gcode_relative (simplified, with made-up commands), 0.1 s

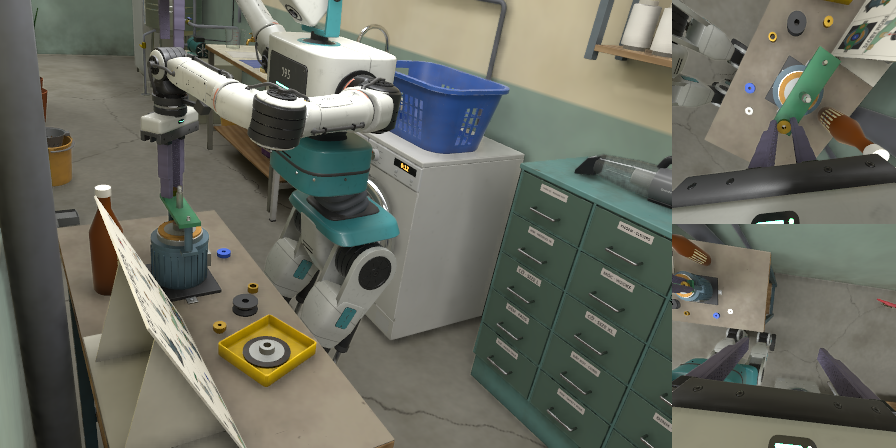R 340 -278 1206, 0 0 -100, 0 -100 0, 128. L 434 92 957, 0 0 -100, 76 65 0, 24. Base. Camera 699 1192 1432, -47 -77 -43, -87 48 11

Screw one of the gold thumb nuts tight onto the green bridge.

T2 G91 G1 X0.0 Y0.0 Z0.0 A0.0 B0.0 C-0.5 S38.6
